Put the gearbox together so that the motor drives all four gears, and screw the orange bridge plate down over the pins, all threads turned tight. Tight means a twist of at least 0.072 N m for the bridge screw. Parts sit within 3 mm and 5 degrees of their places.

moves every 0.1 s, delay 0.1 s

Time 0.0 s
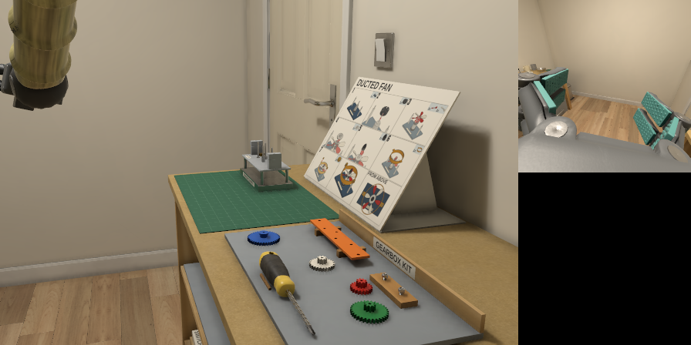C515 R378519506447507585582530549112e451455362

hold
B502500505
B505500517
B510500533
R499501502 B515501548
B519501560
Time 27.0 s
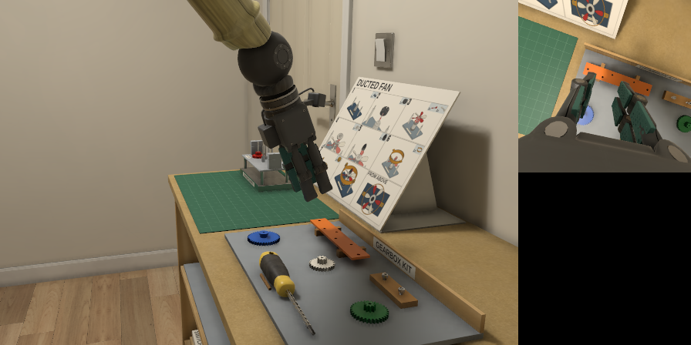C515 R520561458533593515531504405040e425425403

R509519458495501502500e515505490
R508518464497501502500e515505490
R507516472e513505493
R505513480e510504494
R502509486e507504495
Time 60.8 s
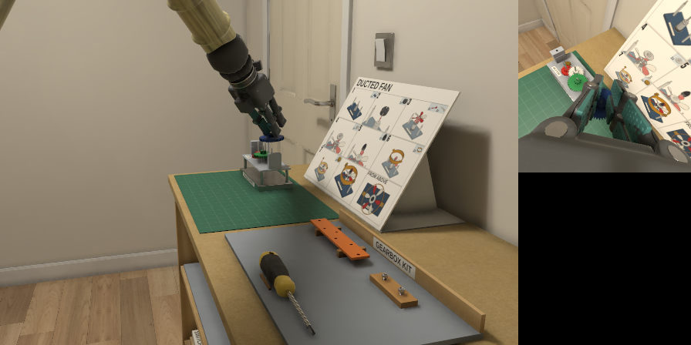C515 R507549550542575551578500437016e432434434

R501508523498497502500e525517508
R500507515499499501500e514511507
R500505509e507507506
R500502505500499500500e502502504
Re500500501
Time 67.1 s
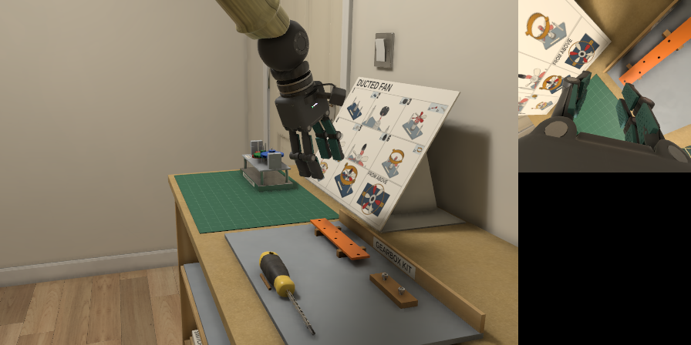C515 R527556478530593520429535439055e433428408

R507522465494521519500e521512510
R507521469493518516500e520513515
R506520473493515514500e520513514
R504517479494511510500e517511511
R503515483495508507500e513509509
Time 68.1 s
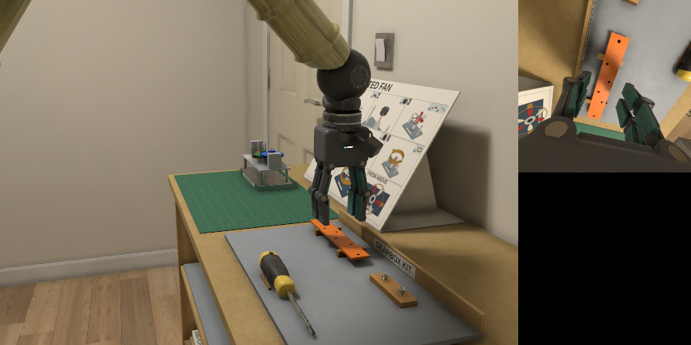C515 R532571456500600500404500473055e448437413

hold
R499504501499500500491
R499509501499501500500
R499514501
R500516501500501500500
R500514500
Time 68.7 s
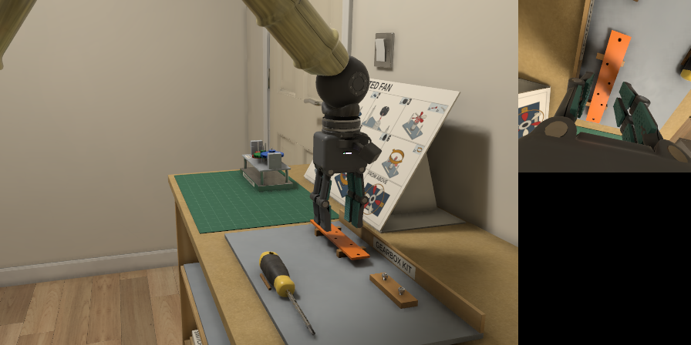C515 R532575456500600499403499474046e450438415

R499512500
R499510500
R499507501
hold
R499500500
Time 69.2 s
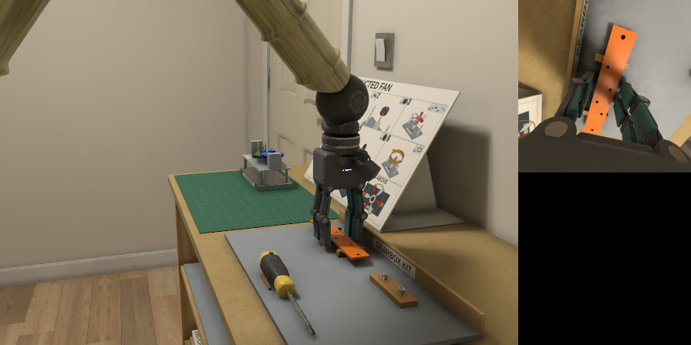C515 R532582456500600499403500474046e453441417

hold
hold
R500499500500500500476
hold
hold
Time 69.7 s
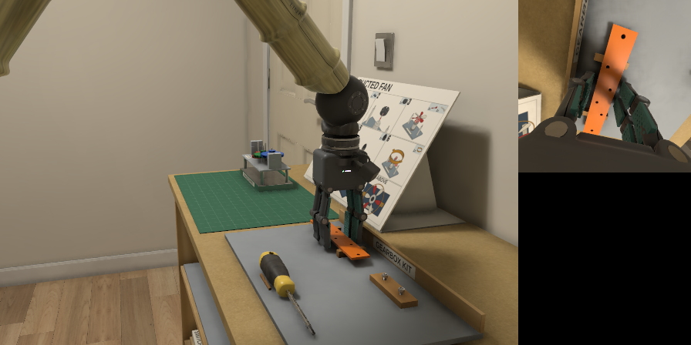C515 R532582456500600499403500474041e453441417

hold
hold
R499495500
R499490500
R499485500
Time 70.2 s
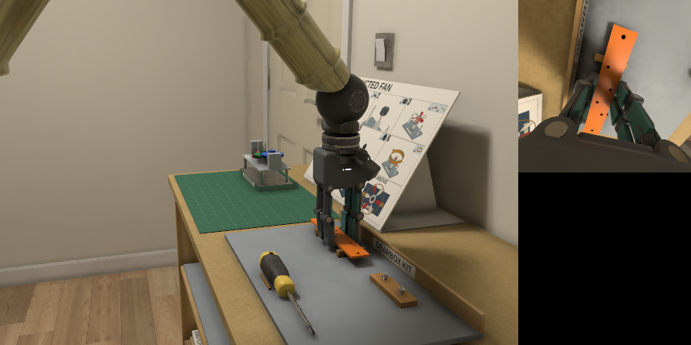C515 R532580456500600499403500474031e453441417

R500484501
R500487501
R500492500
R500496500
hold
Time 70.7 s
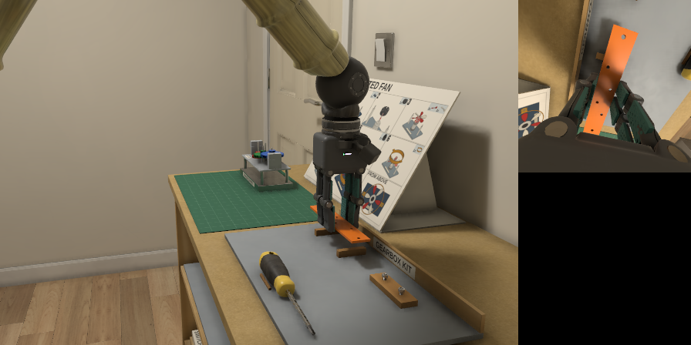C515 R532574456500600499403500474031e450438415

hold
R498495504500500499500
R496489510501500498500
R492482520503500495500
R489476529505500491500
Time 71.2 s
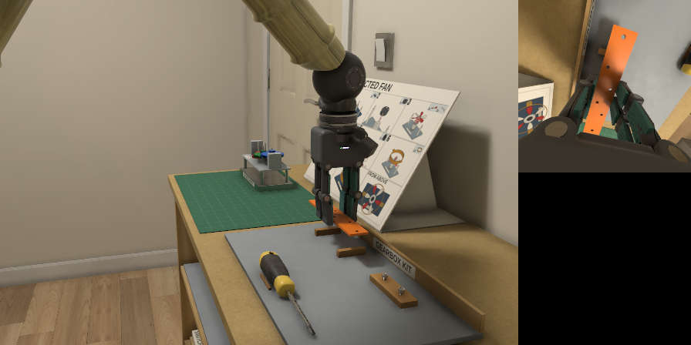C515 R531571459502600501403502475031e448437415

R486473536507500487500e463483510
R484472542509500485500e459482510
R483474545511500484500e462485507
R484476546512500485500e466488505
R483479547512499489500e473492506
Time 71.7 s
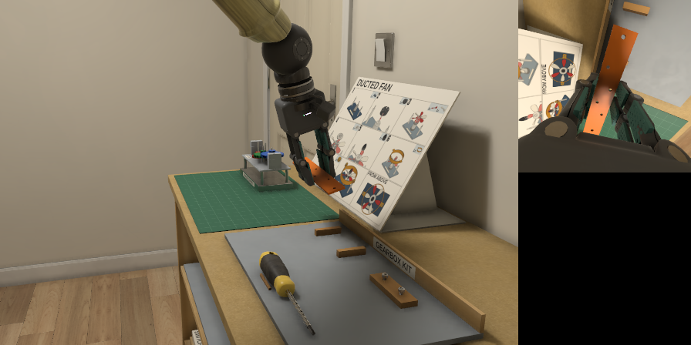C515 R523558480527595516407530477031e429429420

R482481548511499492500
R482483548508499496500
R481485548506499499500
R481487550505499501500
R481489550504499502500
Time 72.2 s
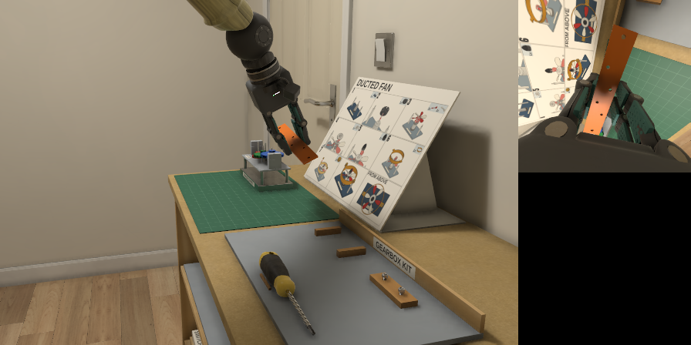C515 R514548506536588530411542482031e417427426

R482490549504498502500
R481492549503498503500
R481495550501499504500
R481497550499499506500e497511531
R480502550495499509500
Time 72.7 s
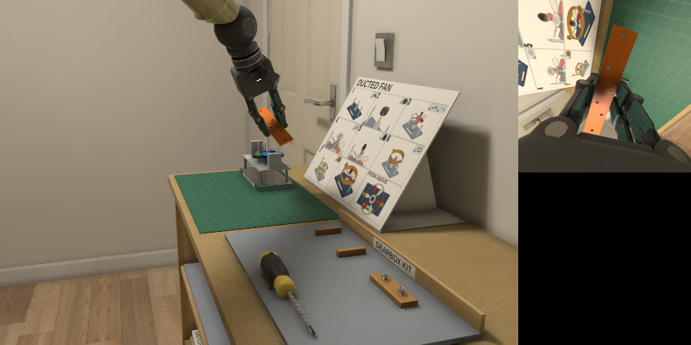C515 R504544533530589534409538481031e414430438

R480506548490499511500
R482511546486500513500
R482514544485500514500
R484515539486500512500
R487514532487500509500
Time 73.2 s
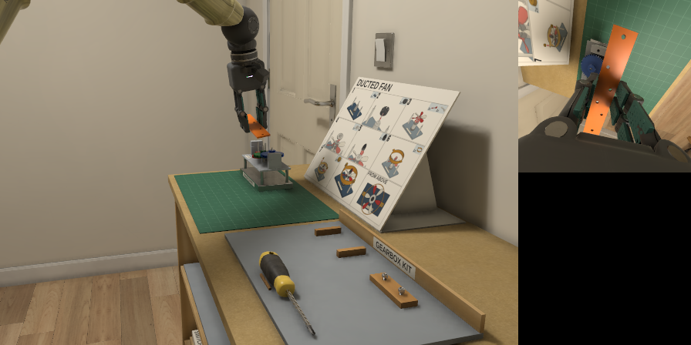C515 R494549559509599513404512476031e417443462

R489511525491500507500
R492508520494500505500
R495505513
R497503508
R498501503500500500500
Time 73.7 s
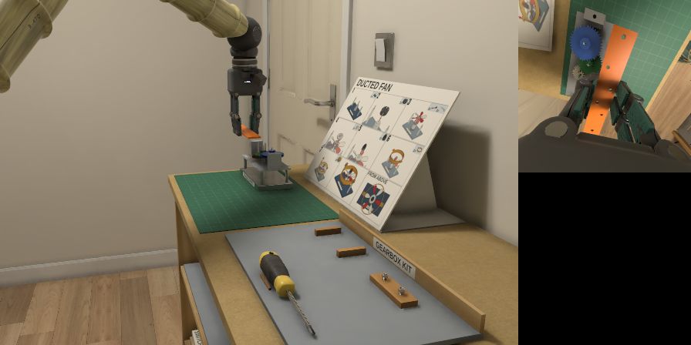C515 R489554570500600500403500475031e422457477

R499500500
hold
hold
hold
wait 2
R505501499
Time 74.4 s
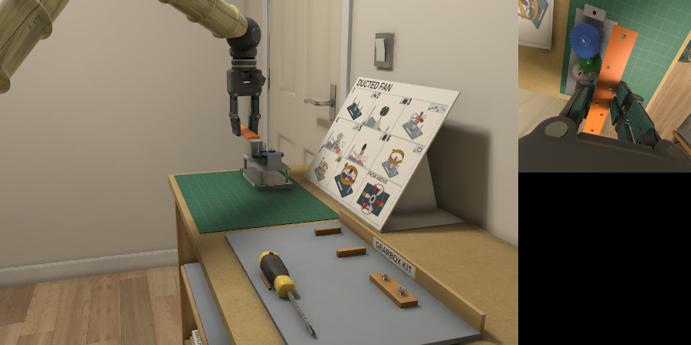C515 R489554570500600499403499475031e422458478

R511503498
R518507496500499500500
R522508495
R521507495
R517506496
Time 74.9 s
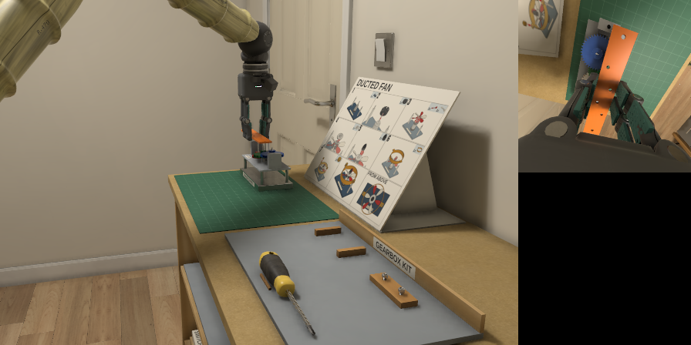C515 R497557568499600499403499474031e427460478

R511507497500500499500
R507507499
R503507500e499503503
R501506500e498502503
R500506500
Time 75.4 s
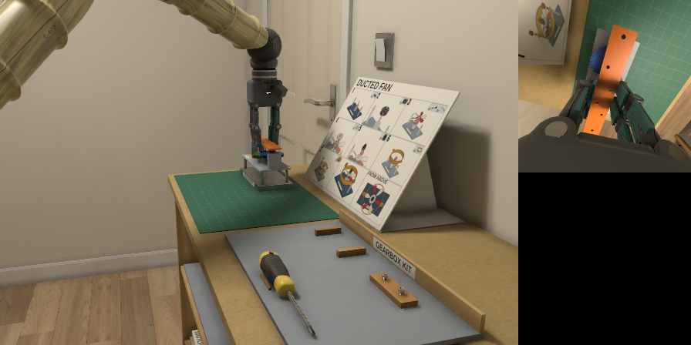C515 R502561567500600499403500474031e431463479

R500505499
R499505499
R499503500
hold
R500502500
hold
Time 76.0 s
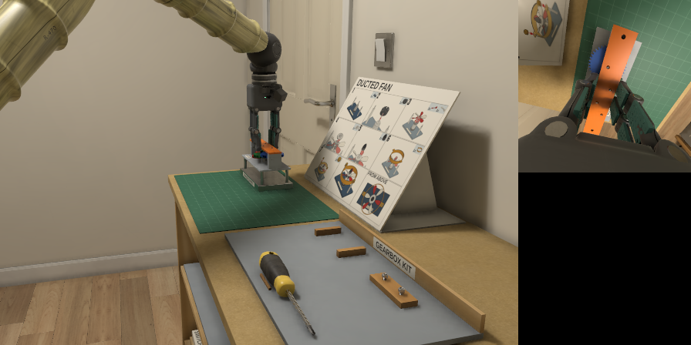C515 R502563567500600499403500474031e431464479

hold
R500502500500500500510
hold
R500501500
hold
R499496500
